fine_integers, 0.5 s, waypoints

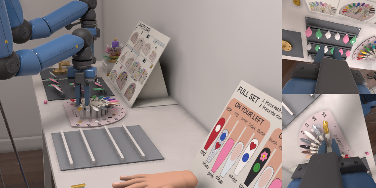R 384 -2 59, 0 -1 -100, -93 37 0, 20. L 472 375 134, 1 0 -100, 0 -100 0, 31. Base. Camera 148 -1572 594, 26 92 -31, 96 -27 1
38375,-198,5904,17532,-26000,38,2000,47210,37502,13423,31368,-4,83,3096,0,0,0

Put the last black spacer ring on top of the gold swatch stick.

38341,-267,7768,17556,-26023,24,1988,47270,37489,13478,31368,-4,83,3096,10,-24,-1
